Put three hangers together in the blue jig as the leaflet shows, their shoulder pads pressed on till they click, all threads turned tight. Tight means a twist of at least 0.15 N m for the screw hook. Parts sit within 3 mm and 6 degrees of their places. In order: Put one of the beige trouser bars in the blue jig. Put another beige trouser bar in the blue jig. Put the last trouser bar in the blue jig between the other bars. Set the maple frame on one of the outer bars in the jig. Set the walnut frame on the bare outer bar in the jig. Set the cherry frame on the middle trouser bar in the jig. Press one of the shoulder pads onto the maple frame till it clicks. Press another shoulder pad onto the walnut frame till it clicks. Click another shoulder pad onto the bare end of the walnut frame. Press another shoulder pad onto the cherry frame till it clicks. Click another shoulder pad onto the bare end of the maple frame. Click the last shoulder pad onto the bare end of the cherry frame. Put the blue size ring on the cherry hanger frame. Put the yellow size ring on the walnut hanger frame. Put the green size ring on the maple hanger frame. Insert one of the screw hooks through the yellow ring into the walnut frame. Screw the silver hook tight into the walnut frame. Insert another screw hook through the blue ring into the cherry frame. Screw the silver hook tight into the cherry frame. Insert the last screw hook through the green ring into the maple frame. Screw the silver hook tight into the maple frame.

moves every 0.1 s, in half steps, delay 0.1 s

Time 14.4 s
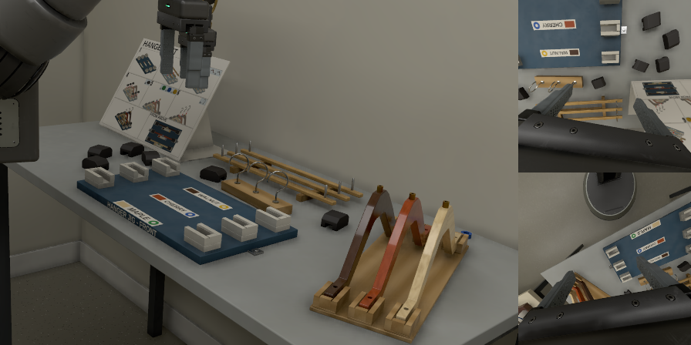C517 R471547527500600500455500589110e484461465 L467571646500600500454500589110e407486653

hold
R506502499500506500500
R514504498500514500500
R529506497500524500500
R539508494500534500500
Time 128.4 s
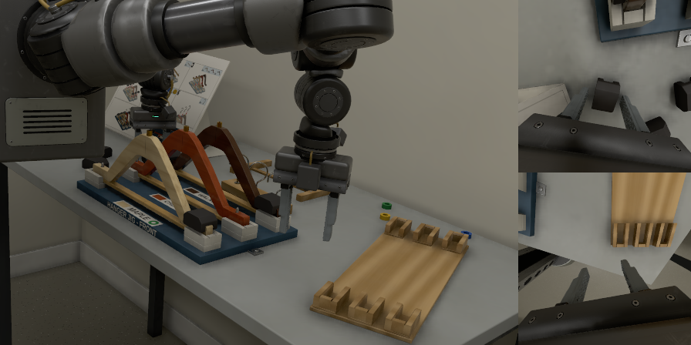C517 R527598494500600500597500474058e524505439 L441628672500600500407500464058e391527689

hold
hold
L500500500500500500460
L500500500500500500460
L500500500500500500460
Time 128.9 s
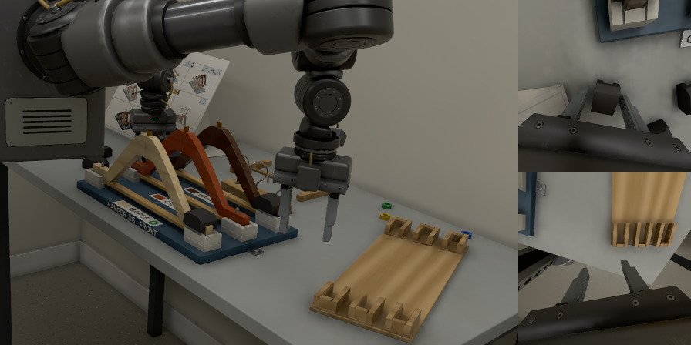C517 R527598494500600500597500474058e524505439 L441629672500600500407500464056e392528689

L498500500500500500460
hold
hold
L500488500
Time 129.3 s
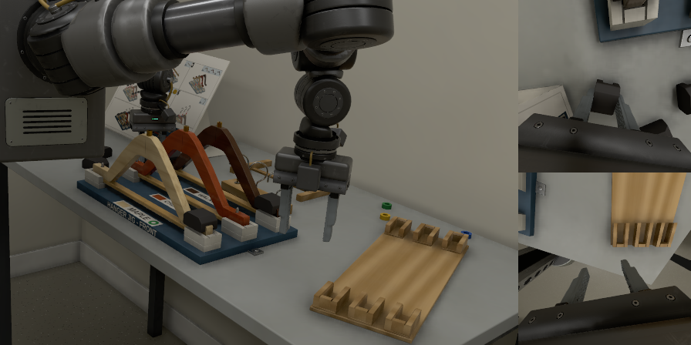C517 R527598494500600500597500474058e524505439 L440629672500600500407500464037e391528689

L500466500
L502436498500498500500
L503408494500496500500
L506388489500494500500
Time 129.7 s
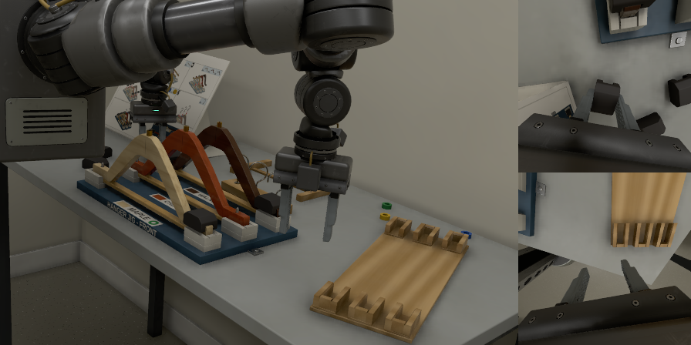C517 R527598494500600500597500474058e524505439 L441621671500600500407500463037e390526689

L509378481500492500500e495430491
L515380470500492502500e512416486
L523386457500492502500e526400478
L532398438500492502500e543410474
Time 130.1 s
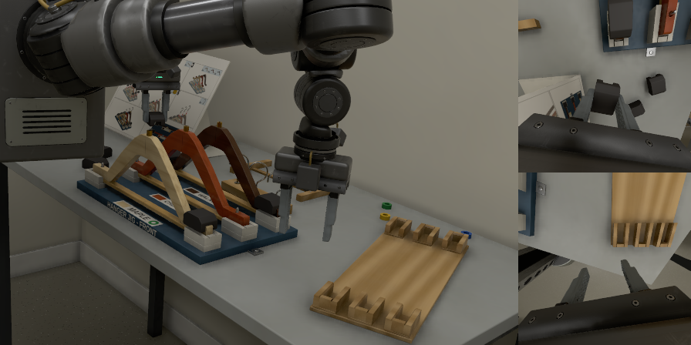C517 R527598494500600500597500474058e524505439 L443596666501600500409501458037e389509686

L541414422500492502500e557420471
L547436406500492502500e577422462
L553460397500492500500e590430454
L556474392500494500500e599444449
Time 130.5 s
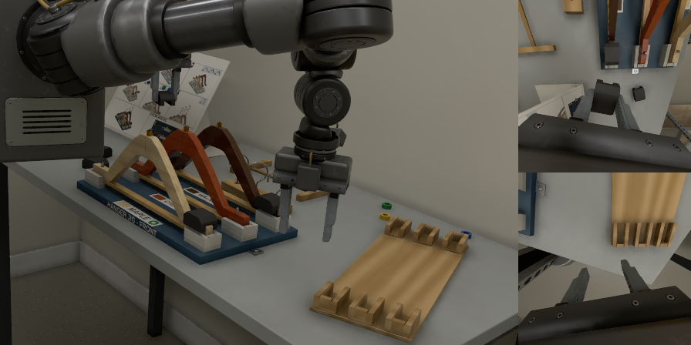C517 R527598494500600500597500474058e524505439 L451584652500600501411500454037e398498682

L559480388498494500500e600460447
L559480388498494500500e601466441
L557480388498494500500e597468437
L556476390498494500500e590468429
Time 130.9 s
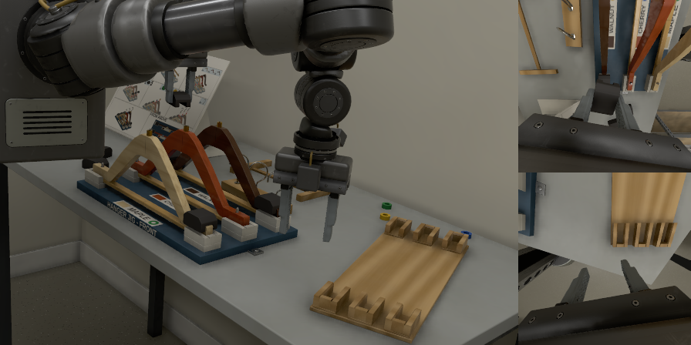C517 R527598494500600500597500474058e524505439 L461580632500600501413500450037e417488671

L556470392498494500500
L555472395500494498500
L554478393500494498500
L556488392498494500500
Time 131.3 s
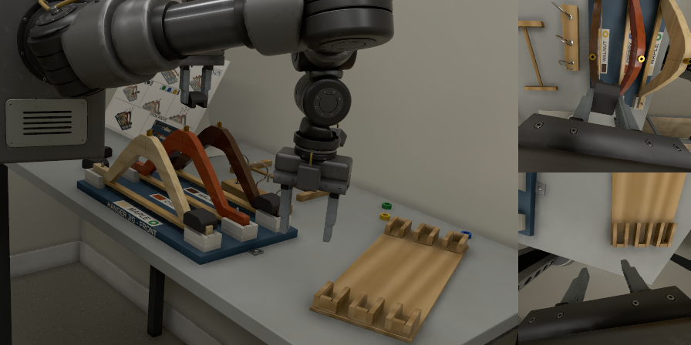C517 R527598494500600500597500474058e524505439 L472574611500600501415500447037e434482657

L558496390498492500500e577494409
L558502390e574498405
L556506390500494498500e569502400
L556510390500494500500e565512401
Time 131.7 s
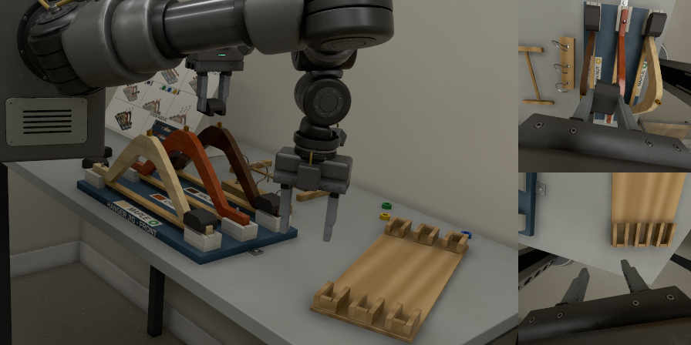C517 R527598494500600500597500474058e524505439 L483574590500600500418500443037e449481640

L556516390498492500500e559520398
L553534395498492500500e560536402
L547556406500492498500e560558415
L538582425500492498500e558576428
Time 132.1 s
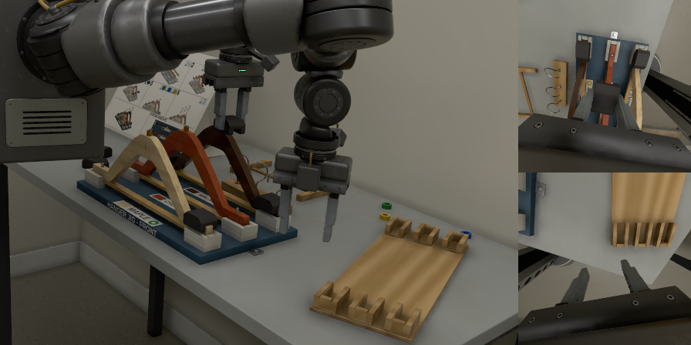C517 R527598494500600500597500474058e524505439 L494578570499600500421499439037e461484620

L530602442500492498500e550582443
L520614463498492498500e541584458
L514616478498492498500
L508604491
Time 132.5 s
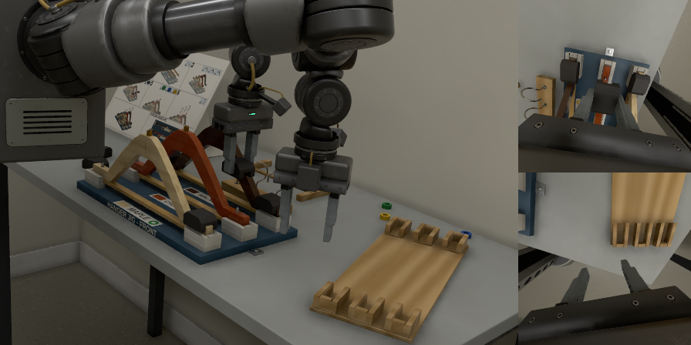C517 R527598494500600500597500474058e524505439 L499597559499600500424500435037e471499608

L502582498500496498500
L500552500
L500524502
hold
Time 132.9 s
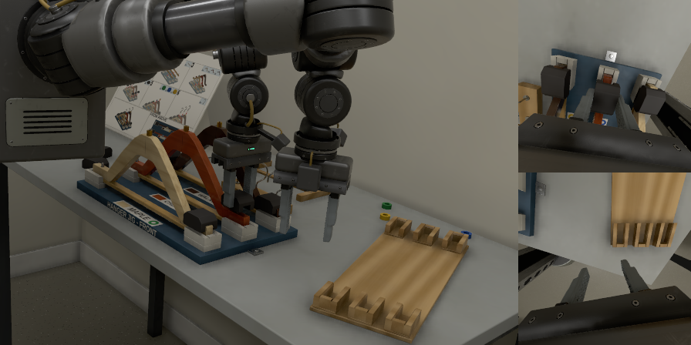C517 R527598494500600500597500474058e524505439 L500611558500600500426500433037e475511605

hold
hold
L500502500
L502506500
L502508498
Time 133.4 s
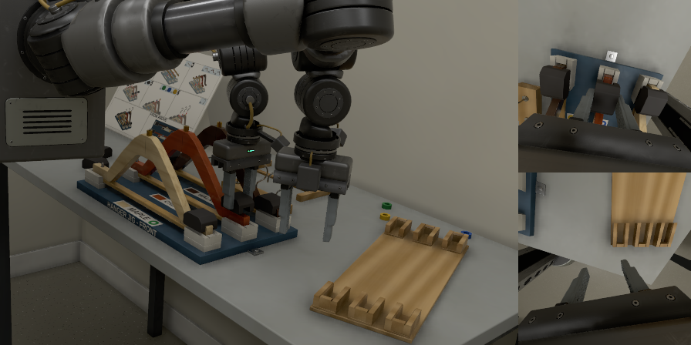C517 R527598494500600500597500474058e524505439 L500612558500600500426500433037e475512606

L502506500
L500506500
L498506500
L498508500
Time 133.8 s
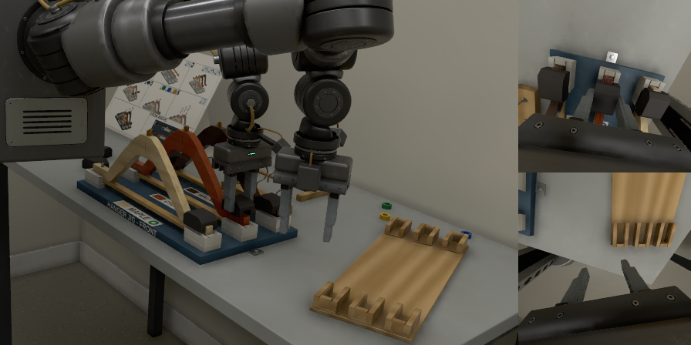C517 R527598494500600500597500474058e524505439 L500613558500600500426500433037e475513605

L498512500
hold
L500512502
hold
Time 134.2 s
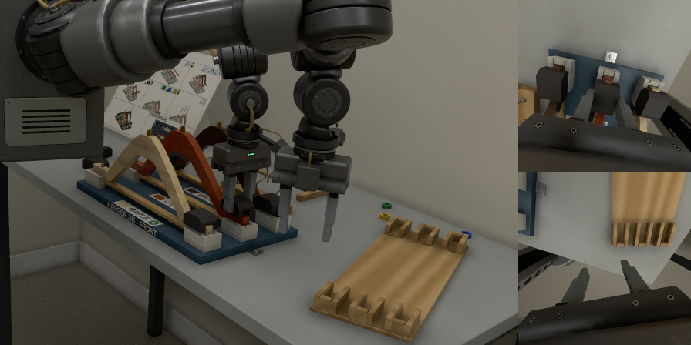C517 R527598494500600500597500474058e524505439 L500613558500600500426500433037e475513605

hold
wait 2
L500504502
L500498502
L500496502
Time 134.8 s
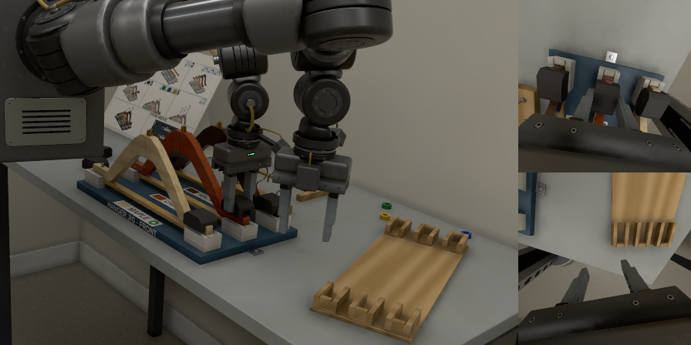C517 R527598494500600500597500474058e524505439 L500613558500600500426500433037e475513605

L498494500
L498498500500498500500
hold
L500506500
